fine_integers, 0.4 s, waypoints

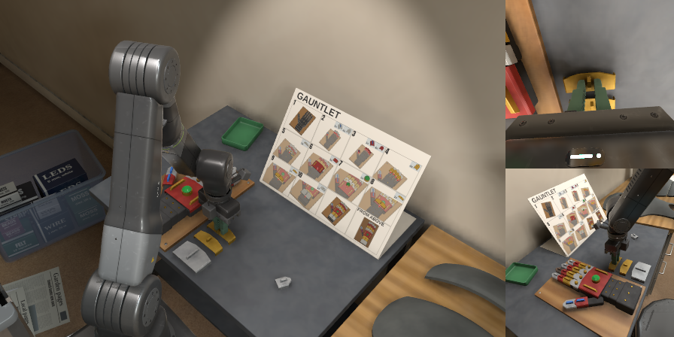R 416 142 16, 0 0 -100, 5 -100 0, 14. Base. Camera -113 -556 1057, 49 53 -69, 73 -68 0
41605,14224,1568,31371,848,49,1380,0,0,0

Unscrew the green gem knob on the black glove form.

41651,15540,5494,31358,-2115,-65,4180,23,15,-6
